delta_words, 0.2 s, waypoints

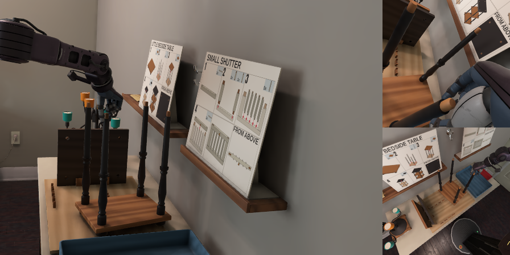R -239 295 1278, 0 100 -1, 34 1 94, 15, tips 12 21 104, 12 59 106, 6 36 57, -8 33 51, -18 33 46. Base. Camera 707, 2 23 97, 100 -9 0

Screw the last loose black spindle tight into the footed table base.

R away 2 tipaway 1 ccw 25 open 2t500499500i501500500m499500505r500500501l500500501 B500500500
